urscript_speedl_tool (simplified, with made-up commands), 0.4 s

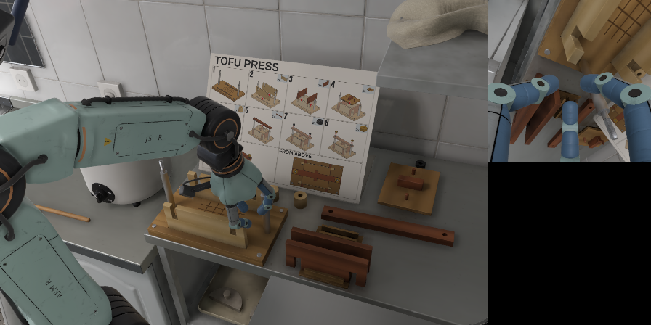R -44 648 649, 18 97 18, 37 -23 90, 26, tips 0 -21 146, 18 10 146, -18 11 147. Base. Camera 774, -5 63 78, 100 9 0

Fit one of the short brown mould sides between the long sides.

speedl(in_tool([-0.223, 0.040, 0.050, 0.31, 0.00, -0.01]), a=5)
rq_move(208)
set_thumb([0.000, 0.000, 0.000])
set_index([0.000, 0.000, 0.000])
set_middle([0.000, 0.000, 0.000])
set_base([0.000, 0.000, 0.000])
